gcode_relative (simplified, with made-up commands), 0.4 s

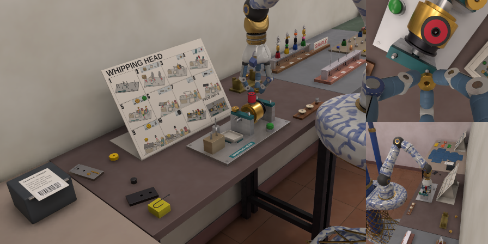R 413 118 111, -1 1 -100, 100 -2 -1, 17, tips 0 -17 146, 14 8 146, -13 8 146. Base. Camera -257 1056 581, 66 -60 -45, -70 -71 -9

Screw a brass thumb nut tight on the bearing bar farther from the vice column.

G91 G1 X0.8 Y-1.3 Z-7.2 A0.0 B0.0 C0.0 S1.8
